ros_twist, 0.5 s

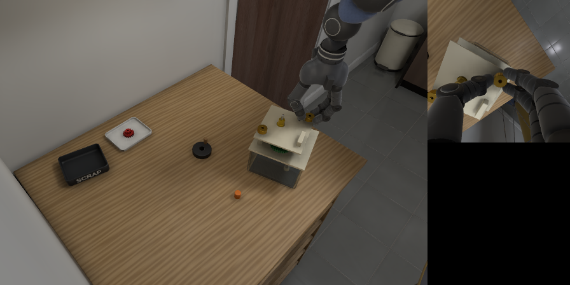R 574 -235 174, 0 0 -100, -77 -64 0, 15, tips 0 -20 177, 15 17 178, -15 18 178. Base. Camera 386 428 754, 41 -53 -74, -77 -63 3

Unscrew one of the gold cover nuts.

twist: {linear: {x: -0.006, y: 0.003, z: 0.001}, angular: {x: 0.00, y: -0.02, z: 1.79}}
gripper: {position: 0.000}
thumb: {thumb_x: 0.000, thumb_y: 0.000, thumb_z: 0.000}
index: {index_x: 0.000, index_y: 0.000, index_z: 0.000}
middle: {middle_x: 0.000, middle_y: 0.000, middle_z: 0.000}
cmd_vel: {linear: {x: 0.000, y: 0.000}, angular: {z: 0.000}}
